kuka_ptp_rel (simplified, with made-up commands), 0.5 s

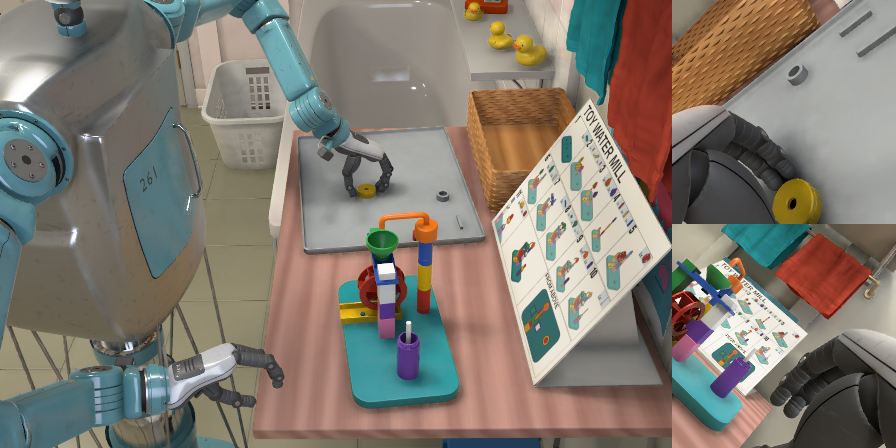R joints 40 74 -110 130 -80 -57 124, 310 -205 98, 60 30 -74, 66 34 67, 36, tips 15 21 125, 21 72 125, 5 73 126. L joints 70 79 -114 116 12 -52 108, 368 428 20, 0 0 -100, -88 -47 0, 46, tips 15 -16 124, 21 -77 125, 4 -77 125. Torso joints 398. Base. Camera 578 -925 930, -16 79 -59, 98 18 -4

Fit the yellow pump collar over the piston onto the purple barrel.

R: GRIP(36.2)
L: PTP_REL {A1 0.23, A2 -0.06, A3 -0.29, A4 -0.05, A5 -0.02, A6 0.03, A7 0.09}
L: GRIP(35.6)
L: SET_thumb({thumb_x 0.0, thumb_y -5.1, thumb_z -0.3})
L: SET_index({index_x 0.0, index_y 5.3, index_z -0.4})
L: SET_middle({middle_x 0.0, middle_y 5.6, middle_z -0.6})
